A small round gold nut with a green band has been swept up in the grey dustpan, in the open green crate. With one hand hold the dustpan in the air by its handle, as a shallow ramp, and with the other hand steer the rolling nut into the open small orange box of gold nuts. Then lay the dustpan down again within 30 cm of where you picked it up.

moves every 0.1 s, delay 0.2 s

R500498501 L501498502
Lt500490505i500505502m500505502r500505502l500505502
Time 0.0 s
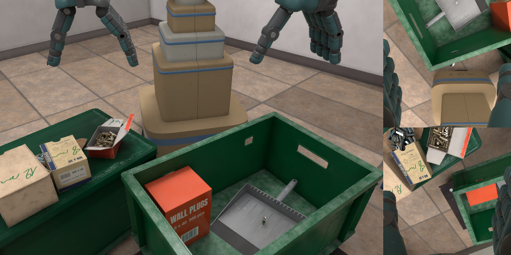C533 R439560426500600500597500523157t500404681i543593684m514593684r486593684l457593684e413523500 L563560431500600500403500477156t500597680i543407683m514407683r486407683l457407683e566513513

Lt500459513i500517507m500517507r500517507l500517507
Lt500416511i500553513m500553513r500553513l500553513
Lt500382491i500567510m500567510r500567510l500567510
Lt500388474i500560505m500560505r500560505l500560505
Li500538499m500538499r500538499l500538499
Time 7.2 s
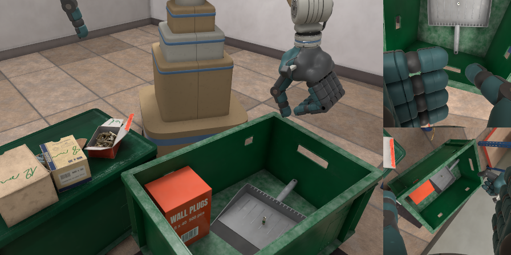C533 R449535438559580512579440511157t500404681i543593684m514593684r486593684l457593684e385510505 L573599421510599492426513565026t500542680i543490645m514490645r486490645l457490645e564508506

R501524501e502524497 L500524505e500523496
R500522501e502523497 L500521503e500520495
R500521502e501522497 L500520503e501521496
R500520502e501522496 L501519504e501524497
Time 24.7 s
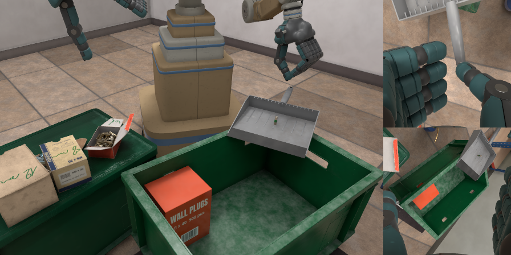C533 R449548438559579512579439511157t500404681i543593684m514593684r486593684l457593684e383521504 L591600494517595474426530561000t500507686i543487683m514487683r486487683l457487683e567567587

Lt500462477i500507500m500506500r500506500l500507500
Lt500464477m500506499r500506499
Lt500486492m500509499r500509499
Lt500507502
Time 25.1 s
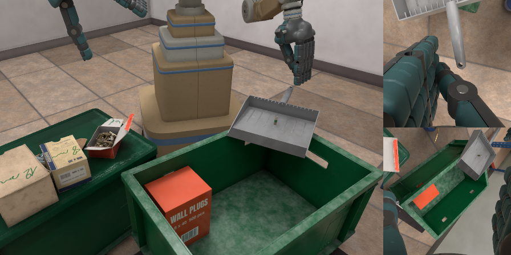C533 R449548438559579512579439511157t500404681i543593684m514593684r486593684l457593684e383521504 L591600494517595474426530561000t500488685i543476697m514476697r486476697l457476697e567567587

Lt500507502
Lt500507502m500508499r500508499
Lt500507501m500505499r500505499
Lt500507501
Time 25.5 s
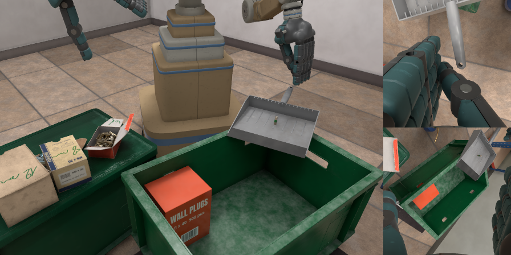C533 R449548438559579512579439511157t500404681i543593684m514593684r486593684l457593684e383521504 L591600494517595474426530561000t500495687i543481696m514481696r486481696l457481696e567567587

Lt500507501
Lt500507501
Lt500507501
Lt500507500
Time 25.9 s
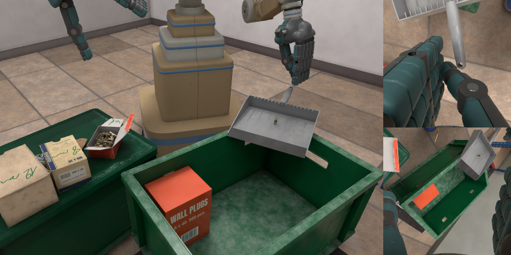C533 R449548438559579512579439511157t500404681i543593684m514593684r486593684l457593684e383521504 L591600494517595474426530561000t500500688i543484696m514484696r486484696l457484696e567567587

Lt500507500
Lt500507500
Lt500507500
Lt500507499
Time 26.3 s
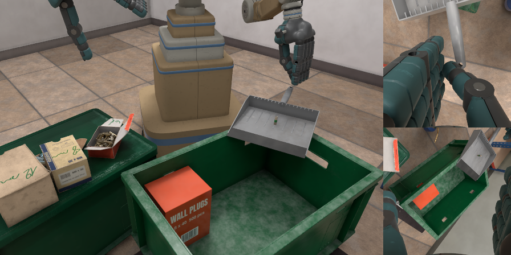C533 R449548438559579512579439511157t500404681i543593684m514593684r486593684l457593684e383521504 L591600494517595474426530561000t500507688i543485696m514485696r486485696l457485696e567567587

Lt500507499
Lt500507499
L501500500t500507499
Lt500507499
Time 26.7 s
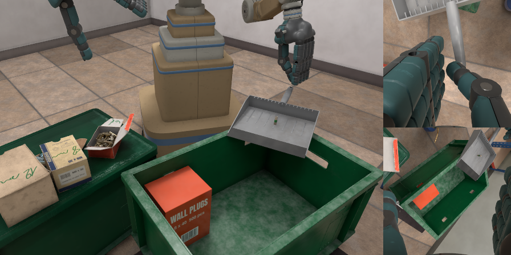C533 R449548438559579512579439511157t500404681i543593684m514593684r486593684l457593684e383521504 L591600494517595474426530561003t500514687i543485696m514485696r486485696l457485696e567567587

L501499501t500507498
Lt500507498
Lt500507498
L501499501499501500500t500507498
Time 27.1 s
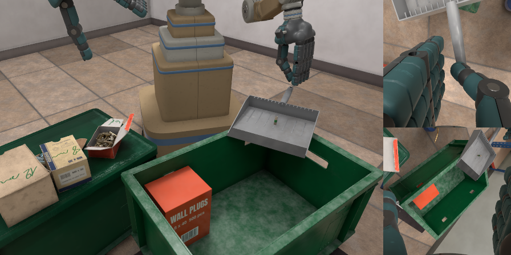C533 R449548438559579512579439511157t500404681i543593684m514593684r486593684l457593684e383521504 L591600494517595474426530561010t500521686i543485696m514485696r486485696l457485696e567567587

L501500502498502499500t500507498
L501501503496504499500t500507497
L501501505493507499500t500507497
L502503507490510498500t500508498
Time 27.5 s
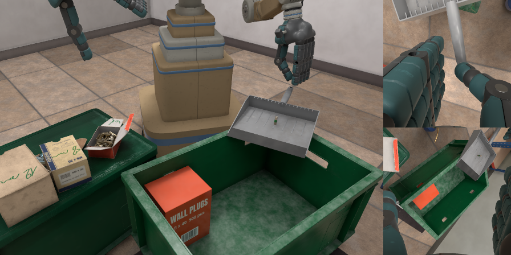C533 R449548438559579512579439511157t500404681i543593684m514593684r486593684l457593684e383521504 L591600494517594472428532562017t500528684i543485696m514485696r486485696l457485696e567567590

L503504508488511497500t500510499
L503505508488512497500t500512499
L503505508487513497500t500512499
L503504508487513497500t500512499
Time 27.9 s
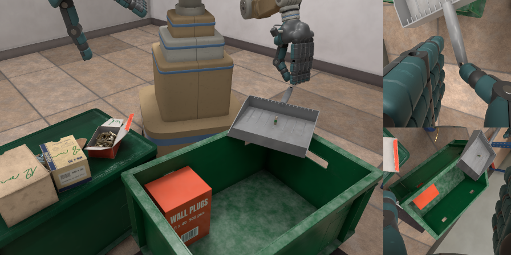C533 R449547439559579512579439511157t500404681i543593684m514593684r486593684l457593684e383521504 L592602496515589456439543566025t500536681i543485696m514485696r486485696l457485696e567564606

L503504509487513497500
L503505509487513497500
L503505509487513497500
L503505508486513498500
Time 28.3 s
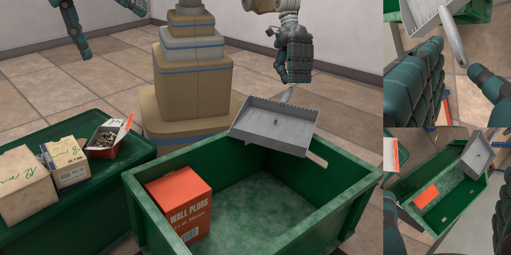C533 R449547438560579512579439511157t500404681i543593684m514593684r486593684l457593684e383521504 L593604499509578438454559567037t500547681i543485696m514485696r486485696l457485696e572558623

L503505508486513498500
L503505508487513497500
L503505508487513497500
L503505507488513497500
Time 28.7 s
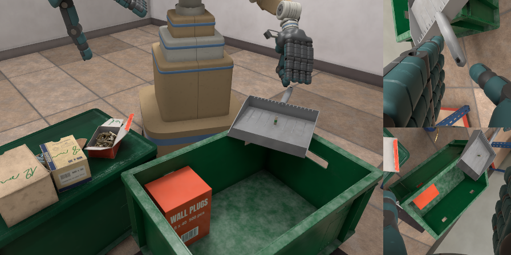C533 R449547438559579512579439511157t500404681i543593684m514593684r486593684l457593684e383521504 L594606502499564423470573561039t500549680i543485696m514485696r486485696l457485696e578551634

L504504507489511498500
L503503506490510498500
L503504506490510498500
L502503505490511498500
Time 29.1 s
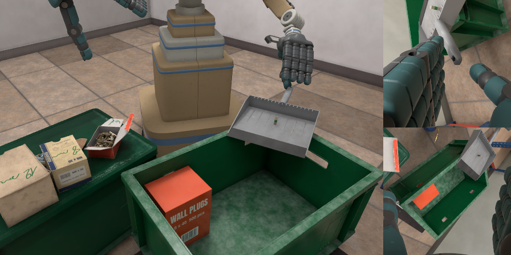C533 R449547438559579512579439511157t500404681i543593684m514593684r486593684l457593684e383521504 L595608505488550415483584552039t500549680i543485696m514485696r486485696l457485696e584547637

L503503505489511497500
L503503506488512497500
L504504507487512497500
L504503506487513497500
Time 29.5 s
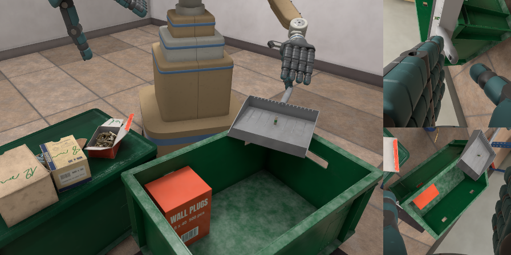C533 R449547438560579512579439511157t500404681i543593684m514593684r486593684l457593684e383521504 L596611507475538411494591541039t500549680i543485696m514485696r486485696l457485696e589546635

L504503505487512497500
L503503504489510497500
L503502504492508498500
L502500503495506499500
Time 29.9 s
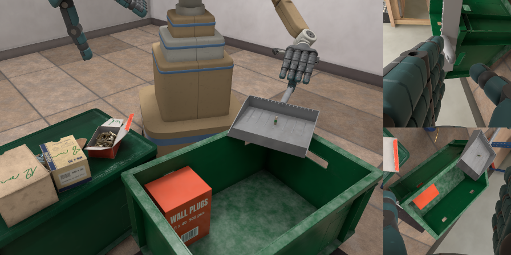C533 R449547438559579512579439511157t500404681i543593684m514593684r486593684l457593684e383521504 L597612509460523411505597523039t500549680i543485696m514485696r486485696l457485696e594549627

L501500502497503499500
hold
hold
hold
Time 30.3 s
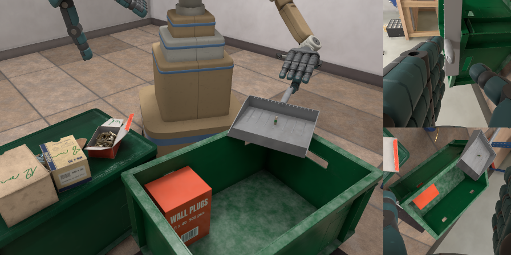C533 R449547438559579512579439511157t500404681i543593684m514593684r486593684l457593684e383521504 L598613510455517413508599515039t500549680i543485696m514485696r486485696l457485696e595550624

hold
hold
L499499500
hold
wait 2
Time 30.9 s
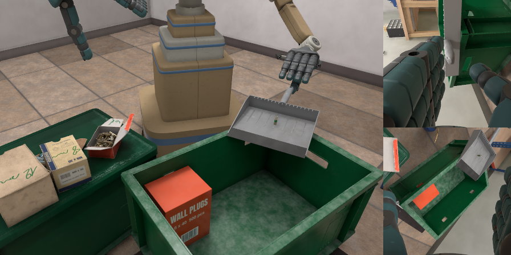C533 R449547438559579512579439511157t500404681i543593684m514593684r486593684l457593684e383521504 L597613510455517413508598515039t500549680i543485696m514485696r486485696l457485696e595550624

L498499498499500500500
L497500494498500501500
L494502489497500502500
L492504484496500503500
L489504478494500503500
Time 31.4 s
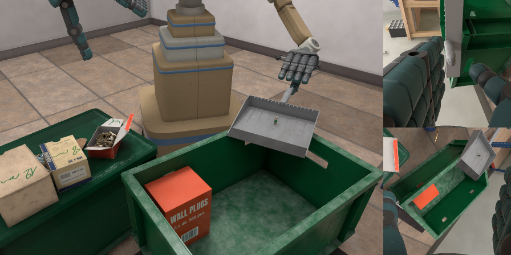C533 R449547438559579512579439511157t500404681i543593684m514593684r486593684l457593684e383521504 L596614508454514412507599513039t500549680i543485696m514485696r486485696l457485696e594552621

L488505475493500503500
L487506474493500503500
L487505474493500504500
L488505477494500503500
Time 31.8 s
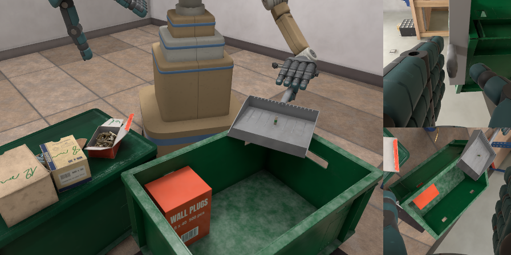C533 R449547438559579512579439511157t500404681i543593684m514593684r486593684l457593684e383521504 L591616497454503411502600503039t500549680i543485696m514485696r486485696l457485696e590559608

L490505480496500502500
L492505484497500502500
L495504489
L497503494500500500500
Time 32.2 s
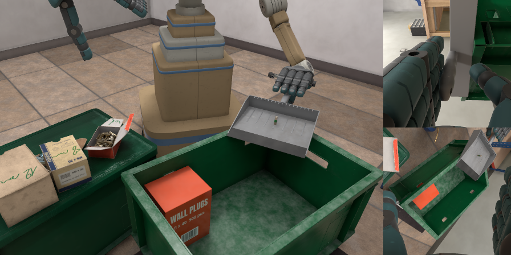C533 R449547438559579512579439511157t500404681i543593684m514593684r486593684l457593684e383521504 L586618488454494411497600495039t500549680i543485696m514485696r486485696l457485696e587562595

L498503497
hold
hold
hold
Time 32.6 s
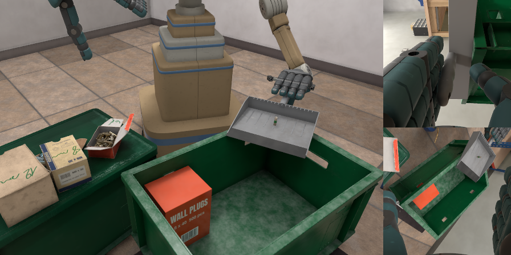C533 R449548438559579512579439511157t500404681i543593684m514593684r486593684l457593684e383521504 L585619486454493411497600494039t500549680i543484696m514484696r486484696l457484696e586563592

Lt500487501
Lt500485500
Lt500480496
Lt500480495
Lt500480494
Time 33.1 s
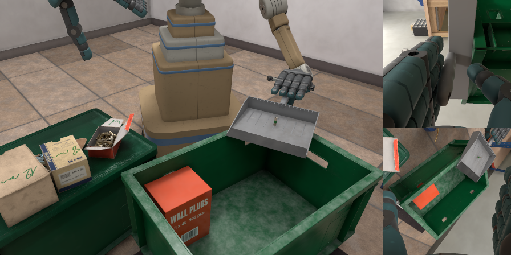C533 R449548438559579512579439511157t500404681i543593684m514593684r486593684l457593684e383521504 L585619486454493411497600494030t500540681i543484696m514484696r486484696l457484696e586563592

Lt500481493
Lt500481492
Lt500482492r499503499
Lt500482492m501503499r499504499
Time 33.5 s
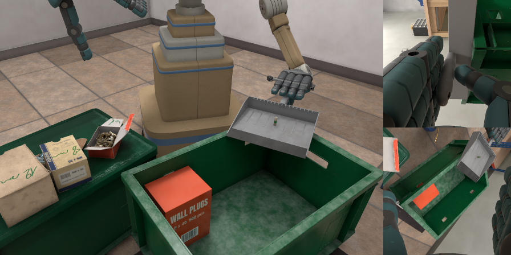C533 R449548438559579512579439511157t500404681i543593684m514593684r486593684l457593684e383521504 L585619485454493411497600494014t500523676i543483696m514483696r486483696l457483696e586563592

Lt500482491m501504499r499505499
Lt500482491m501505499r498506499
Lm502506499r498506499
Lm502506499r498507499
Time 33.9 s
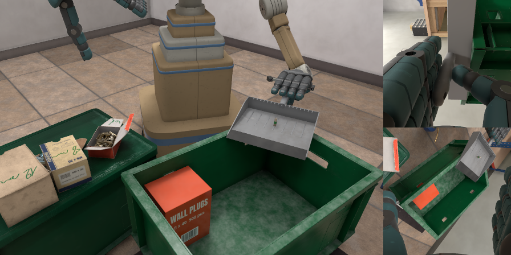C533 R449547438559579512579439511157t500404681i543593684m514593684r486593684l457593684e383521504 L585620485454494411497600494013t500520675i543481696m514480696r486481696l457481696e586563592

L501497501
L501495501
L501490501
L500487501
L500485501
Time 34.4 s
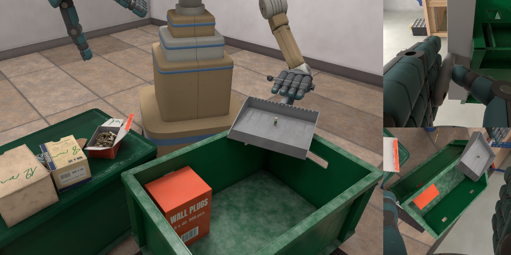C533 R449548438559579512579439511157t500404681i543593684m514593684r486593684l457593684e383521504 L585619486454494411497600495013t500520675i543480696m514480696r486480696l457480696e586562594

L500485500
L500488500
L500491500
L500495501
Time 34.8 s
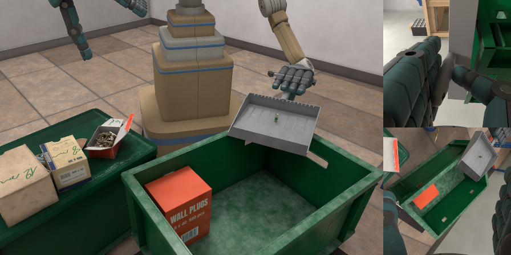C533 R449547438559579512579439511157t500404681i543593684m514593684r486593684l457593684e383521504 L585614486454495411498600496013t500519675i543480696m514480696r486480696l457480696e587562600

L500497501498500501500
hold
L500498500498500501500
hold
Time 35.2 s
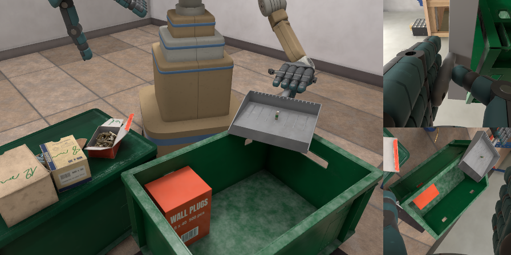C533 R449547438559579512579439511157t500404681i543593684m514593684r486593684l457593684e383521504 L585613486454495411498600495013t500519675i543480696m514480696r486480696l457480696e587562600

hold
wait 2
L500497501
hold
hold
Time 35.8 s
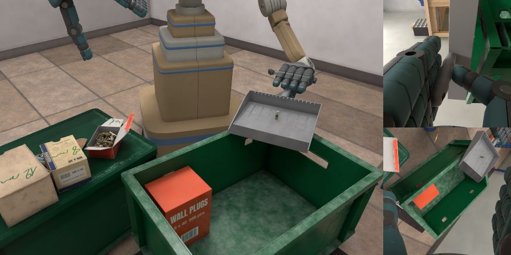C533 R449547438559579512579439511157t500404681i543593684m514593684r486593684l457593684e383521504 L585612486454494411498600495013t500519675i543480696m514480696r486480696l457480696e587562600

hold
L499496501498501501500
L498494501
L495492501498502502500
L491491501498503502500
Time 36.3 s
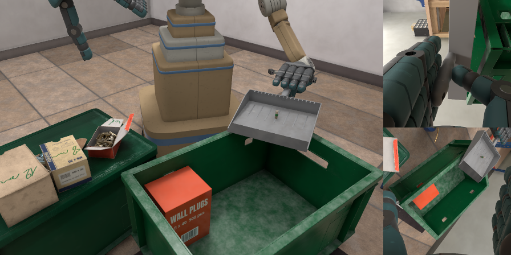C533 R449548438559579512579439511157t500404681i543593684m514593684r486593684l457593684e383521504 L585611486453494412497600494013t500519675i543480696m514480696r486480696l457480696e587562600

L486491499498505501500
L482491498499507501500
L477491497499508501500
L472490495499509501500
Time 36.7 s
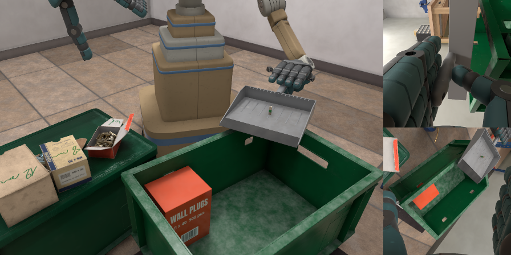C533 R449547438559579512579439511157t500404681i543593684m514593684r486593684l457593684e383521504 L579609485447493415496600494013t500519675i543480696m514480696r486480696l457480696e586562600

L466491494499511500500
L461492493499512500500
R503501502 L459493491500513500500
R506506502 L458494490500513500500
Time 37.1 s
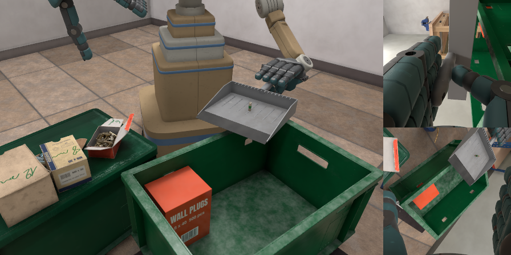C533 R449548438559579512579439511157t500404681i543593684m514593684r486593684l457593684e383521504 L565606483435493424495600495013t500519675i543480696m514480696r486480696l457480696e582564597

R511512503 L458495490500513499500
R516517504500500501500 L458496490500513499500
R522523505 L457495489500513500500
R527527506 L457495488500513500500
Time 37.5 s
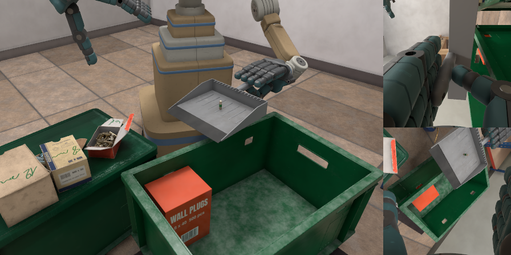C533 R453553439559580513579440510157t500404681i543593684m514593684r486593684l457593684e386526505 L546604478422495437497600497013t500519675i543480696m514480696r486480696l457480696e576566588

R530529508 L457495488500513500500
R532528509 L458495489500513500500
R535527510 L460495490500512499500
R536525511 L463495490500511499500
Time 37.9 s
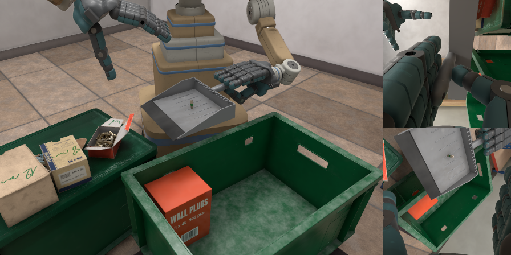C533 R465566442559580513579440510157t500404681i543593684m514593684r486593684l457593684e397538507 L527603473412497453497600498013t500519675i543480696m514480696r486480696l457480696e569566576

R534522511 L468495491500509500500
R531518511499500500500 L473496493500508500500
R527514510 L478497494500506500500
R522509508 L483496496500505501500
